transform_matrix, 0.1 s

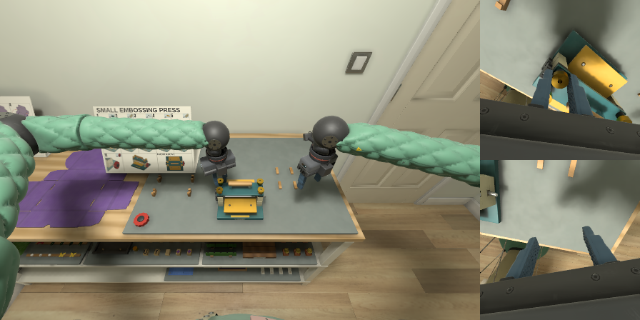R 545 -241 169, 0 0 -100, 44 -90 0, 65. L 580 73 131, 0 0 -100, 41 -91 0, 24. Base. Camera 144 -2 674, 71 0 -71, 0 -100 0
right matrix: 0.899 0.438 -0.001 0.545 0.438 -0.899 0.000 -0.241 -0.001 -0.001 -1.000 0.169; gripper: 0.065
left matrix: 0.911 0.412 0.000 0.580 0.412 -0.911 0.001 0.073 0.001 -0.001 -1.000 0.131; gripper: 0.024
base: 0.000 0.000 0.000

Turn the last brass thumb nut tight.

right matrix: 0.899 0.438 0.000 0.545 0.438 -0.899 0.001 -0.241 0.000 -0.001 -1.000 0.169
left matrix: 0.995 -0.103 0.000 0.580 -0.103 -0.995 0.002 0.073 -0.001 -0.002 -1.000 0.130; gripper: 0.010
